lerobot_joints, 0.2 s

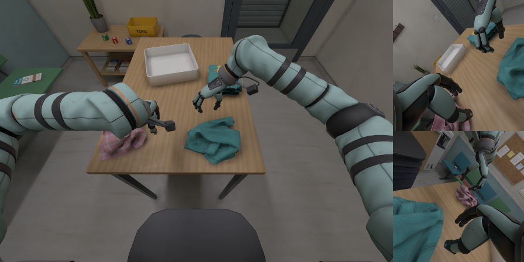R joints 72 41 -48 90 124 -91 -16, 498 -40 929, 0 0 -100, -16 99 0, 40, tips 13 14 104, 18 66 105, 4 68 105. L joints 72 54 -55 140 100 -136 144, 412 125 955, 0 1 -100, -100 -8 0, 40, tips 13 -14 104, 18 -65 105, 4 -68 105. Torso joints 211. Base. Head 0 48. Camera 156 0 1319, 54 0 -84, 0 -100 0
{"right_j1.pos": 71.9, "right_j2.pos": 40.6, "right_j3.pos": -48.2, "right_j4.pos": 90.2, "right_j5.pos": 123.9, "right_j6.pos": -90.6, "right_j7.pos": -15.9, "right_grip.pos": 50, "right_thumb_x.pos": 13.1, "right_thumb_y.pos": 14.2, "right_thumb_z.pos": 104.4, "right_index_x.pos": 17.6, "right_index_y.pos": 65.8, "right_index_z.pos": 105.1, "right_middle_x.pos": 3.6, "right_middle_y.pos": 68.1, "right_middle_z.pos": 105.1, "left_j1.pos": 72.1, "left_j2.pos": 54.2, "left_j3.pos": -54.9, "left_j4.pos": 140.1, "left_j5.pos": 99.9, "left_j6.pos": -136.0, "left_j7.pos": 144.3, "left_grip.pos": 49, "left_thumb_x.pos": 12.9, "left_thumb_y.pos": -14.2, "left_thumb_z.pos": 104.4, "left_index_x.pos": 17.7, "left_index_y.pos": -65.3, "left_index_z.pos": 105.1, "left_middle_x.pos": 3.5, "left_middle_y.pos": -67.9, "left_middle_z.pos": 105.1, "t1.pos": 210.8, "forward.pos": 0.0, "left.pos": 0.0, "turn_left.pos": 0.0, "pan.pos": 0.1, "tilt.pos": 47.9}

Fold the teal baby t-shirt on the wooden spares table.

{"right_j1.pos": 71.2, "right_j2.pos": 39.9, "right_j3.pos": -48.3, "right_j4.pos": 89.6, "right_j5.pos": 123.5, "right_j6.pos": -90.7, "right_j7.pos": -17.8, "right_grip.pos": 56, "right_thumb_x.pos": 12.4, "right_thumb_y.pos": 10.5, "right_thumb_z.pos": 104.0, "right_index_x.pos": 17.6, "right_index_y.pos": 68.2, "right_index_z.pos": 104.9, "right_middle_x.pos": 3.6, "right_middle_y.pos": 68.1, "right_middle_z.pos": 105.8, "left_j1.pos": 76.2, "left_j2.pos": 47.4, "left_j3.pos": -62.0, "left_j4.pos": 137.5, "left_j5.pos": 99.2, "left_j6.pos": -138.1, "left_j7.pos": 151.9, "left_grip.pos": 56, "left_thumb_x.pos": 12.9, "left_thumb_y.pos": -10.2, "left_thumb_z.pos": 104.2, "left_index_x.pos": 17.7, "left_index_y.pos": -68.1, "left_index_z.pos": 104.9, "left_middle_x.pos": 3.5, "left_middle_y.pos": -67.9, "left_middle_z.pos": 105.8, "t1.pos": 210.8, "forward.pos": 0.0, "left.pos": 0.0, "turn_left.pos": 0.0, "pan.pos": 0.1, "tilt.pos": 47.9}
